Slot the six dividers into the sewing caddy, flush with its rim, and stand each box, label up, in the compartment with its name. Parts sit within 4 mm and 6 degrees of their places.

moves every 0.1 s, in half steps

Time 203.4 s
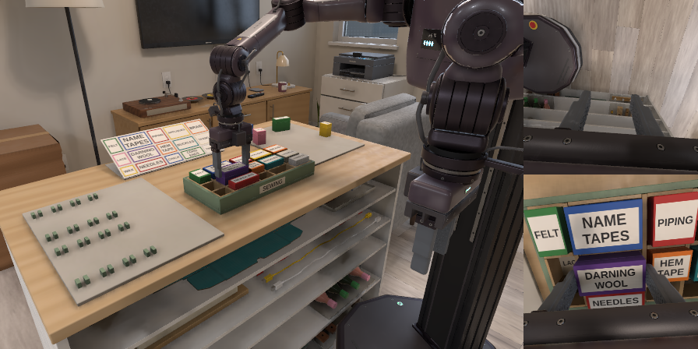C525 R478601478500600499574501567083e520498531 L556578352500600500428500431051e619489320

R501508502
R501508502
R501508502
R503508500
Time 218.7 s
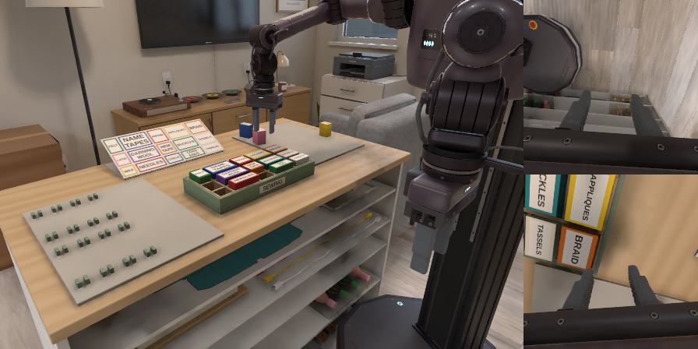C525 R500590540500600500414500551045e561496571 L556578352500600500428500431051e619489321

R472498607500586500500
R472498604501586502500
R472498604501584502500
R472498607500584500500
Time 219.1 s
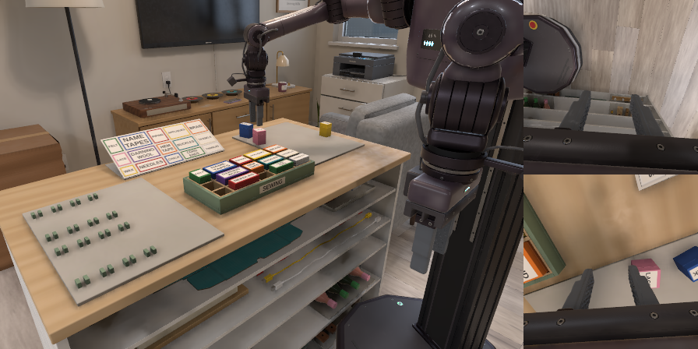C525 R493590564500600499463500593045e562495572 L556578352500600500428500431051e619489321

R473498606500586500500
R472498604503586500500
R474498603503582500500
R474502598501578502500e441516472
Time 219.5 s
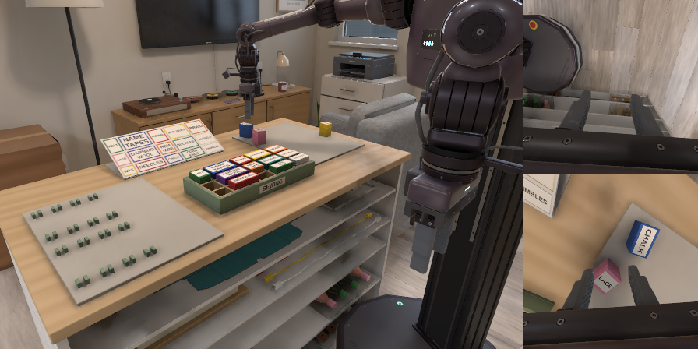C525 R486591587500600499527500596045e555498569 L556578352500600500428500431051e619489321

R479514579501564502500
R483522560501548502500
R492526536502530499500
R497516518503514500500e466516474
